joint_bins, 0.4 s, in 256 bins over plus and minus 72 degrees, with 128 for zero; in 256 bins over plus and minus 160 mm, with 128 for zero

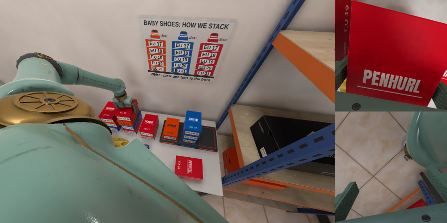R joints -11 19 -45 35 22 -15 35, 26 -310 561, 0 0 -100, 1 100 0, 110. L joints 59 86 -100 85 106 -54 -134, 282 586 917, 1 0 -100, 55 -84 0, 110. Torso joints 473. Base. Head 41 50. Camera 86 50 1506, 48 42 -77, 65 -76 0

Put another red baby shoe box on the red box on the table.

128 128 128 128 128 128 128 255 128 128 128 128 128 128 128 242 128 128 128 128 128 128
